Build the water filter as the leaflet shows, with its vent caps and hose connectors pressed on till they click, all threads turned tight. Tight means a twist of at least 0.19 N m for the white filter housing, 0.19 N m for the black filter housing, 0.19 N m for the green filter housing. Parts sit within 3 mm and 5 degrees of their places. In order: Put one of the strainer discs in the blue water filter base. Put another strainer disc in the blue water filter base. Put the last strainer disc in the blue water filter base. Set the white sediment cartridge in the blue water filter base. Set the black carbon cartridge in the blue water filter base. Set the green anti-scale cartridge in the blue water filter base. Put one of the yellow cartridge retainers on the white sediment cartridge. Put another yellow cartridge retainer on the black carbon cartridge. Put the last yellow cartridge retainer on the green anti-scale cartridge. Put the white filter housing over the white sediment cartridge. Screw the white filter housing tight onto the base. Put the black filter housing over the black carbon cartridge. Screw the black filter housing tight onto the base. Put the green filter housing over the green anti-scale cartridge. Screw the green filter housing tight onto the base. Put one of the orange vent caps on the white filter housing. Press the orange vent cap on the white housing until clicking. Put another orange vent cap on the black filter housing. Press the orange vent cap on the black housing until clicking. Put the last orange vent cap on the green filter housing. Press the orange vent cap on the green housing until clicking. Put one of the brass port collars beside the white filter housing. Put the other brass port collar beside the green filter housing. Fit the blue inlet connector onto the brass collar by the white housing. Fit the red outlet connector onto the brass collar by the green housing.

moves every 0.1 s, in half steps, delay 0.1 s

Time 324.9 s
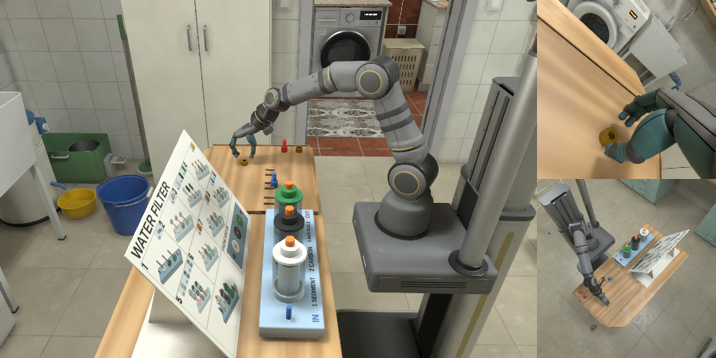C533 R482660531500600500403501525035t513515605i520563605m506563605e566582487

R498504499
R498512499
R498520499
R500526500
R500526500
R500522500t500504500i500498500m500497500
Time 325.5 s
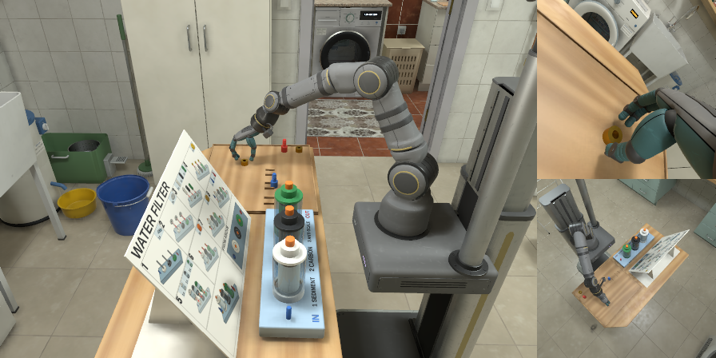C533 R482663531501600500403501525035t513515605i520563605m506563605e566583488

R500516500t500504499i500499500m500499500
R500512500501498503500t500508499i500497500m500497499
Rt500505500i500496500m500496500
R500504500500500500500i500496500m500495500
R500502500500502500500t500503500i500496500
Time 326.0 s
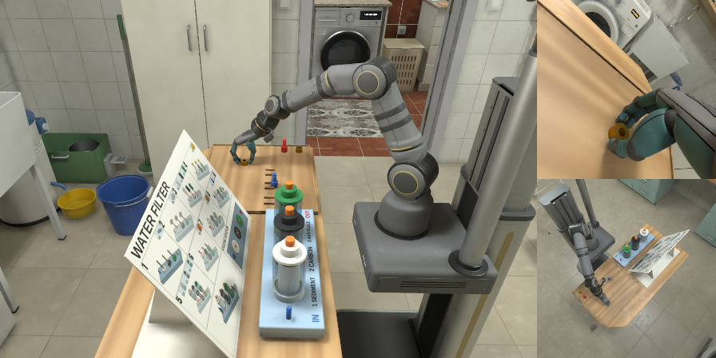C533 R482666531500600500403500524024t513522604i520559605m506559605e565583489

Rt500504500i500496500m500495500
Ri500496500m500495500
R500498500t500499500i500496500m499500500
R500488500t500501500i499500500m500499500
R499476497t500507498i499499499m500497498
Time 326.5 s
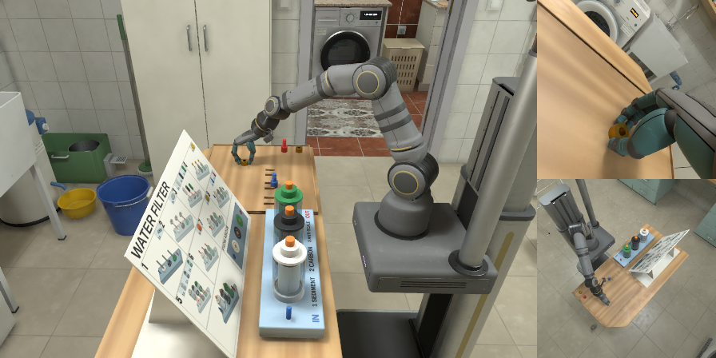C533 R482666531500600500403500525020t513523605i520554605m505555606e565583489

R496458485t501512497i499497499m500495498
R494444464t500507498i500498499m500497499
R490436431t500507498i500497499m500496499
R488432402t500508498i500496499
R486434377t500509498m499495498
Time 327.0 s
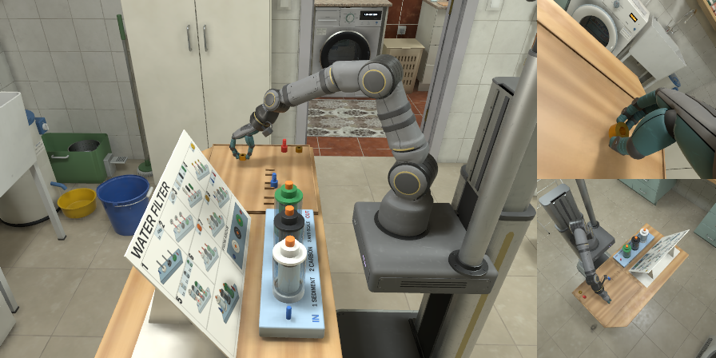C533 R481658525500600500403500525017t513525604i520555605m506555605e567581485

R487436364
R491440355500498500500
R495444353t501510497i499495499m500495498
R498448350t501511497m500494498
R501452349t501512496i499494498
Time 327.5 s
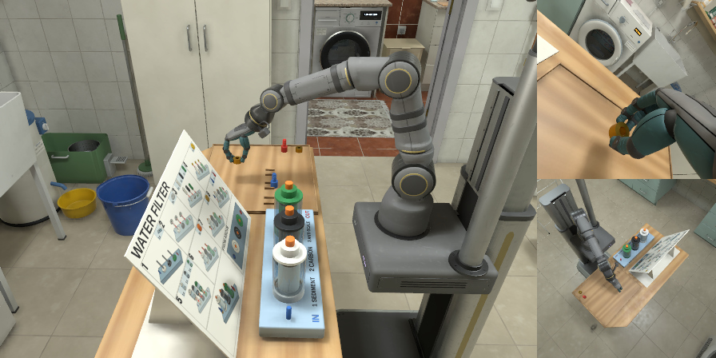C533 R479646499500600500403500524017t513525604i520555605m505554605e575576474

R504452348
R508454348t501513496i499493498m500493498
R512456347
R516458349498498499500
R521460349
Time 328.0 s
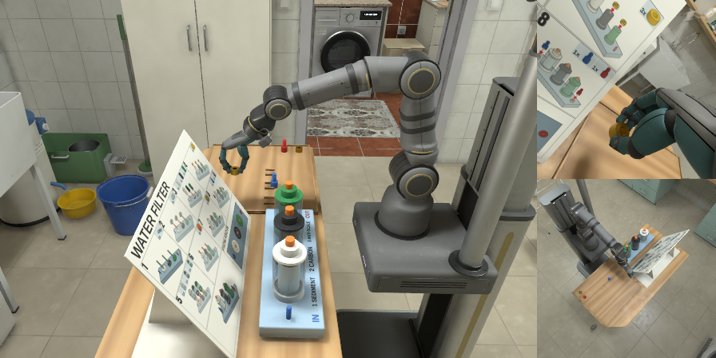C533 R479638470500600500403500524016t513526604i520555605m505554605e582575468

R525460349
R530462349500498500500
R531462349
R536464349
R539466351
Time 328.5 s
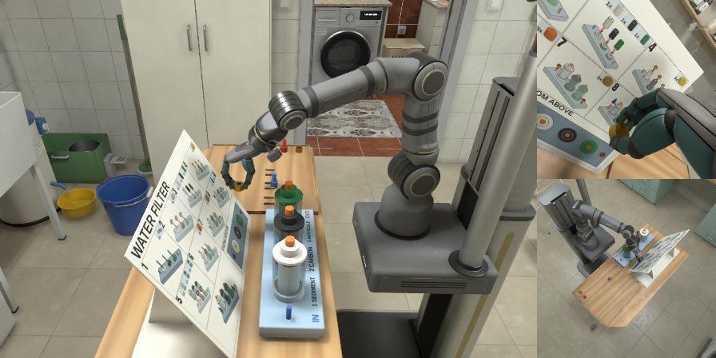C533 R484630442500600500403500523016t513526604i520555605m505554605e584574465

R544466351
R548468352
R551470354498498499500
R555472356
R559474356
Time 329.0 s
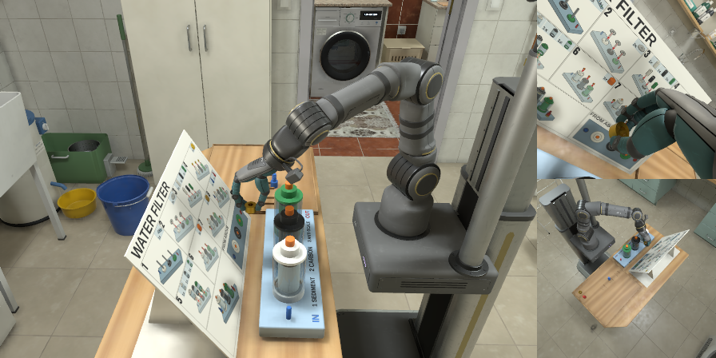C533 R493624413500600500403500522016t513526604i520555605m505554605e580575461

R563476357500498500500
R565480363
R566486370
R560498389
R550512411
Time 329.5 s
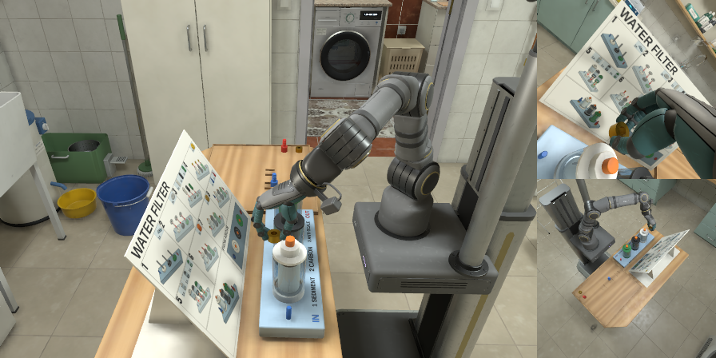C533 R504620386500600500402500521016t513526604i520555605m505554605e573579451

R534532441
R519554467t501510498i499495499m500494498
R508584488t500508498m500495498
R501608498
R499618502i499496499
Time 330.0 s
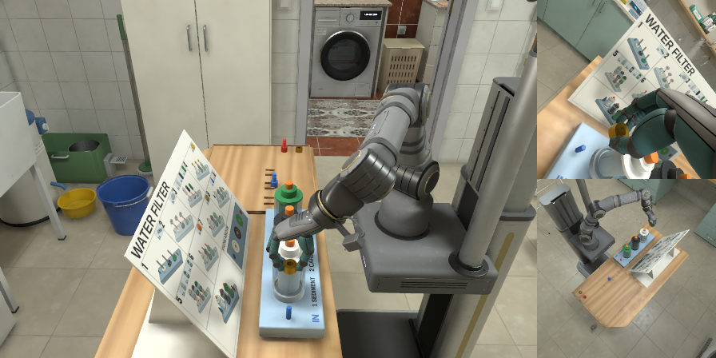C533 R510629376500600500402500522016t513525604i520554605m505554605e571582444

R499616502t501510497
R501594503t501511497i499495499m500495498
R500572504t501513496i499494498m500494497
R500542504t500509498i499495499m500495499
hold
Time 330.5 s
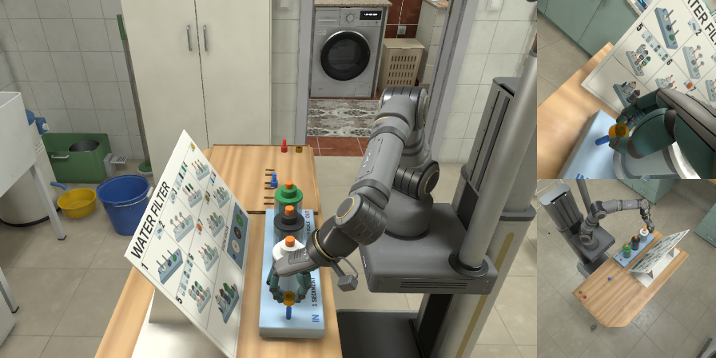C533 R510648376500600500402500521016t513525604i520554605m505554605e569583443

R499506502i499496499
Rm500495498
hold
hold
hold
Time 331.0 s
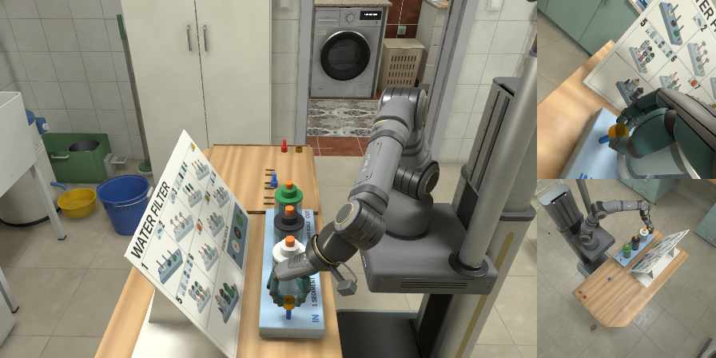C533 R510650376500600500402500521017t513525605i520554605m505554606e569584442

hold
hold
R500498504
hold
hold
R498498504
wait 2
R499500502504500502500
R500502500508500502500
R500504500
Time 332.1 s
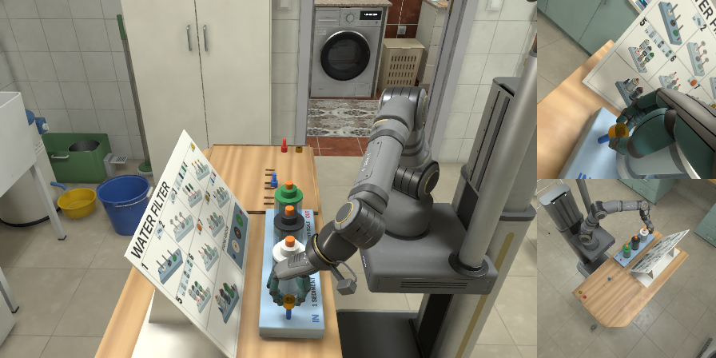C533 R510650377500600500402500521017t513525605i520554605m505554606e569584442

R500508500
R499512502
R499514502
R499516502e491504500
R499518502
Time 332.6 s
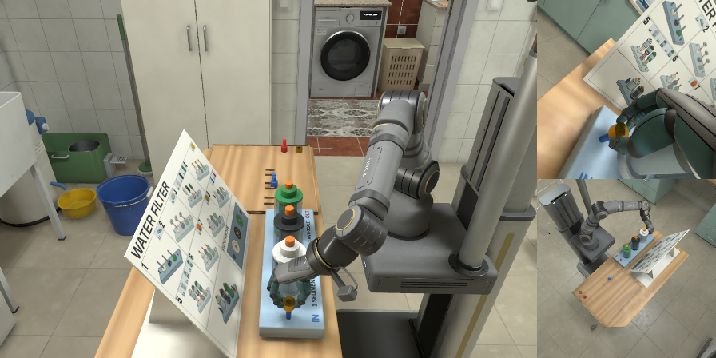C533 R510652376499600504402498521017t513525605i520554605m505554606e568585441

R499522502
R499526502
R499528502
R499526502
R499520502
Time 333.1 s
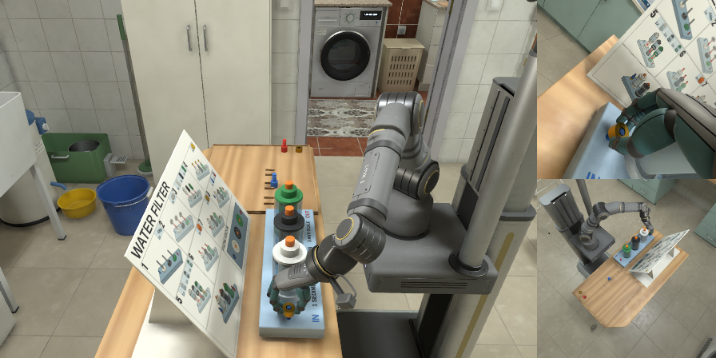C533 R510656376499600504402498521017t513525605i520554605m505554606e567586440

R501516503
hold
hold
hold
hold
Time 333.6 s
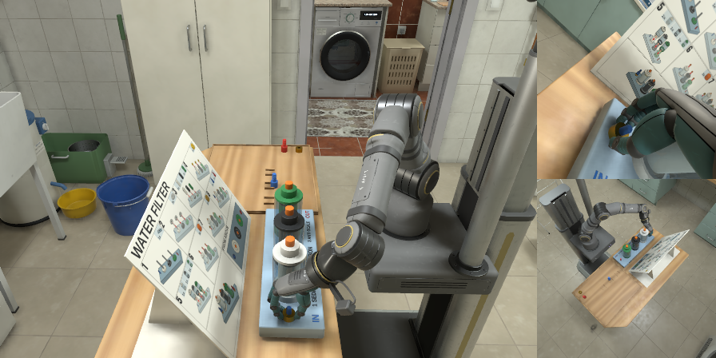C533 R510659377499600504402498521017t513525605i520554605m505554606e566586440

Rt500507498i500497499m500497498
R497498501500502500500t500502500i500499500m500499500
R497498501500504500500t500499500i500501500m500501500
R499496502t500499500i500501500m500501500
R499486502500504500500t500498500i500502500m500502500
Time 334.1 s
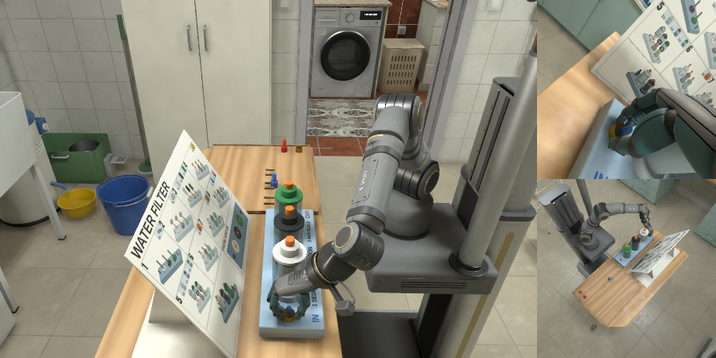C533 R510659376499600504403498522019t513523605i520555605m505555606e566586440

R500470504t500498500i500503500m500502500
R499442502t500494500i500506500m500506500
R499416502t500498500i500502500m500502500
R497386503t500495500i500505500m500506500
R495368506i500503500
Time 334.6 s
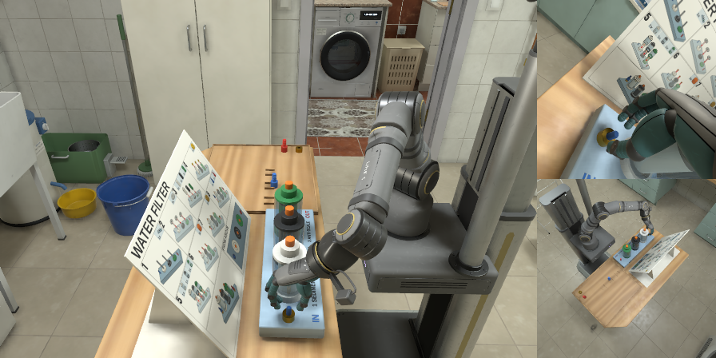C533 R510651376499600504403498524028t513519605i520560605m505559606e567585440

R481362522500502500500
R466368541
R444386569500504500500
R430406591500504500500
R419428610498506499500
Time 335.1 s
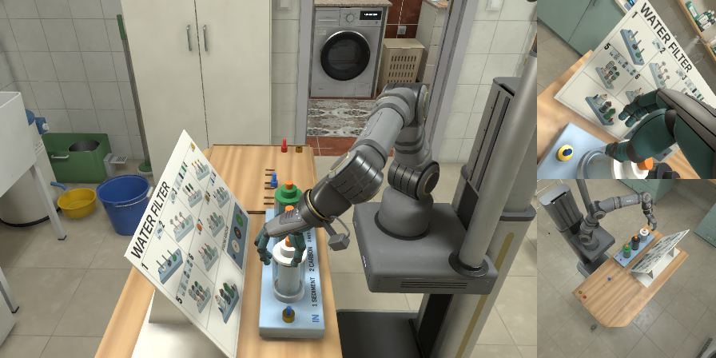C533 R505627383499600504403498525035t512516605i520563605m505563606e570582445

R416448622500506500500
R418464632498508499500
R424474637499508502500
R431484642499508502500
R435490646500510500500
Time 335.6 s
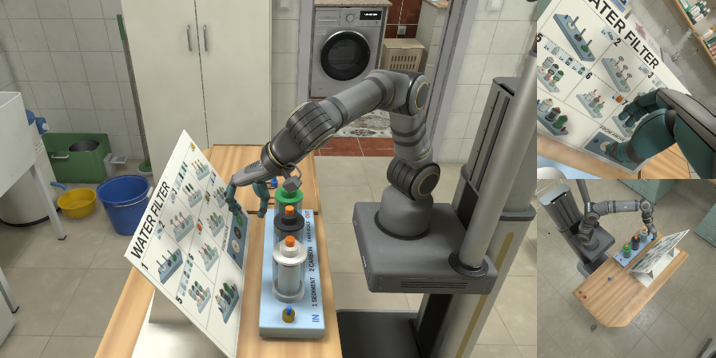C533 R490618406500600503404499529035t512516605i520563605m505563606e571579453

R443496650500510500500
R448502652500510500500
R458506655500510500500
R466510656498510499500
R475512656498512499500
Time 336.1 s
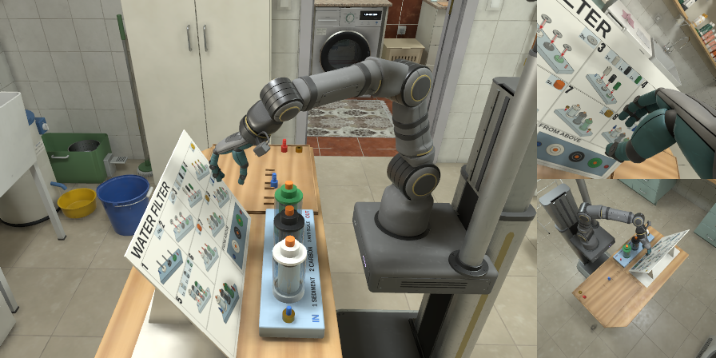C533 R480618434500600503406499535035t512516605i520563605m505563606e575577461

R481514656497512501500
R490518658499512502500
R496520659500512500500
R505522658500512500500
R513524655500512500500
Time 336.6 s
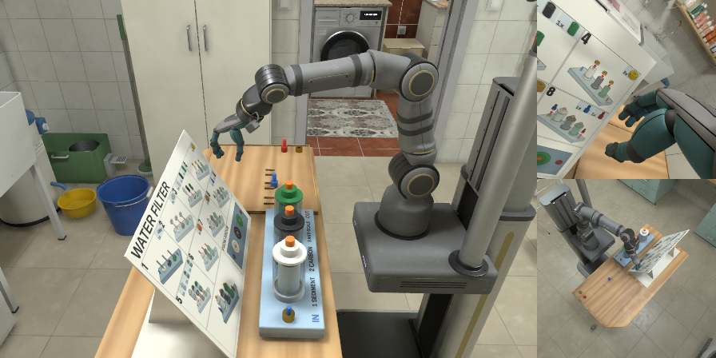C533 R477621463500600502409499542035t512516605i520563605m505563606e579575466

R522526655500512500500
R530528652500512500500
R537530651498512499500
R545532648498512499500
R552534647500510500500
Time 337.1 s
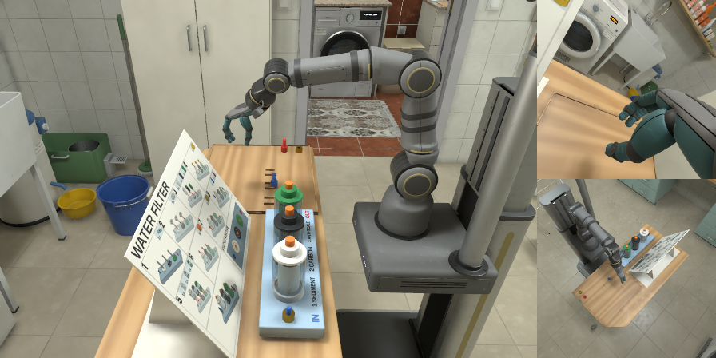C533 R482626492500600501413500549035t512516605i520563605m505563606e583574469

R558538643500510500500
R566538640500510500500
R573540634499510502500
R579542631500510500500
R586544625500508500500
